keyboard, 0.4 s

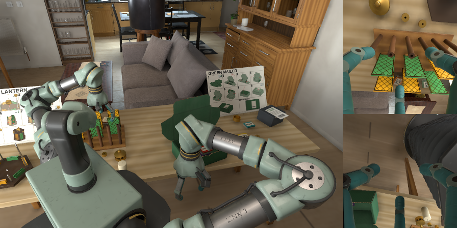R 60 607 465, 0 100 0, -100 0 5, 73, tips 0 -45 146, 38 22 146, -39 22 147. L -335 604 864, -2 100 6, -68 3 -73, 91, tips 0 53 146, 46 -27 147, -46 -27 146. Base. Camera 1605, 1 56 83, 100 -1 0

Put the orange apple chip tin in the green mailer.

B -5 15 -1.8
